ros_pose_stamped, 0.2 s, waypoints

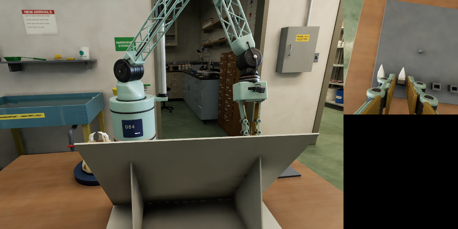R 554 545 52, 28 -2 -96, -3 -100 1, 23. Camera 1265 103 399, -95 12 -29, 13 99 -2
pose: {position: {x: 0.5542, y: 0.5447, z: 0.0521}, orientation: {x: 0.990, y: -0.016, z: 0.141, w: 0.006}}
gripper: {position: 0.0231}

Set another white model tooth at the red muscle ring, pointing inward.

pose: {position: {x: 0.5542, y: 0.5447, z: 0.0522}, orientation: {x: 0.990, y: -0.016, z: 0.141, w: 0.005}}
gripper: {position: 0.0001}
